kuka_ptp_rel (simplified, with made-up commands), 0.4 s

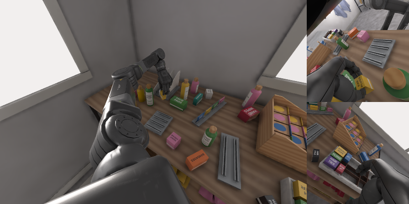R joints 94 71 -76 127 -98 68 -151, 413 -220 214, 0 1 -100, 86 50 0, 70, tips 15 4 125, 24 89 126, 6 89 125, -10 40 66, -22 39 60. L joints 59 78 -46 47 111 -111 -116, 331 620 118, 0 0 -100, 0 100 0, 29, tips 15 -24 124, 23 -69 126, 6 -69 125, -10 -41 58, -21 -40 52. Torso joints 267. Base. Head 67 40. Camera 55 80 564, 26 70 -66, 92 -40 -6

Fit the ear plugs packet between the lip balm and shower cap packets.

R: PTP_REL {A1 0.17, A2 -0.06, A3 0.10, A4 0.06, A5 0.09, A6 0.18, A7 0.10}
L: PTP_REL {A1 7.82, A2 -2.39, A3 -2.27, A4 10.66, A5 2.04, A6 3.07, A7 17.89}
L: GRIP(14.8)
L: SET_ring({ring_x -0.9, ring_y -0.7, ring_z -0.7})
SET_torso({t1 -0.8})
